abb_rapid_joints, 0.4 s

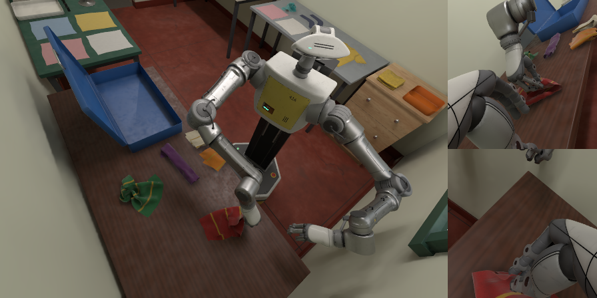R joints 88 15 -92 90 78 -47 23, 563 192 837, -5 -20 -98, 26 94 -21, 0, tips 17 40 135, 27 54 136, 8 54 136, -11 47 61. L joints 0 72 5 116 112 -61 -45, 502 397 910, 12 -26 -96, -44 85 -29, 44, tips 14 -21 134, 26 -81 136, 7 -81 136, -11 -43 72. Torso joints 679. Base. Camera 894 154 1776, -49 -24 -84, -62 77 14
T_ROB_R: MoveAbsJ [88.3,15.1,-92.3,89.7,77.7,-47.1,22.5], vmax, fine, tool0;
T_ROB_R: g_MoveTo 0.0;
T_ROB_R: Set_thumb [16.6,39.6,135.4];
T_ROB_R: Set_index [27.1,54.2,135.8];
T_ROB_R: Set_middle [7.9,54.1,136.3];
T_ROB_R: Set_ring [-10.7,46.5,60.5];
T_ROB_L: MoveAbsJ [0.2,72.4,4.6,115.9,111.9,-60.8,-44.8], vmax, fine, tool0;
T_ROB_L: g_MoveTo 44.3;
T_ROB_L: Set_thumb [13.6,-20.7,134.3];
T_ROB_L: Set_index [25.5,-81.0,135.5];
T_ROB_L: Set_middle [7.0,-81.3,135.6];
T_ROB_L: Set_ring [-10.7,-43.4,71.5];
Set_torso [679.1];
Set_base [0.0,0.0,0.0];

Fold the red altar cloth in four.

T_ROB_R: MoveAbsJ [88.0,12.7,-91.5,82.8,82.5,-46.5,14.0], vmax, fine, tool0;
T_ROB_R: Set_thumb [18.6,58.2,129.3];
T_ROB_R: Set_index [23.7,45.1,132.7];
T_ROB_R: Set_middle [6.2,45.2,131.8];
T_ROB_R: Set_ring [-10.7,46.0,60.4];
T_ROB_L: MoveAbsJ [0.3,72.0,4.1,115.6,111.4,-60.6,-45.2], vmax, fine, tool0;
T_ROB_L: Set_thumb [14.0,-21.1,134.4];
T_ROB_L: Set_index [25.5,-80.4,135.6];
T_ROB_L: Set_middle [7.0,-80.5,135.5];
T_ROB_L: Set_ring [-10.7,-43.7,71.7];
Set_torso [685.0];
Set_base [-26.2,11.5,-1.7];
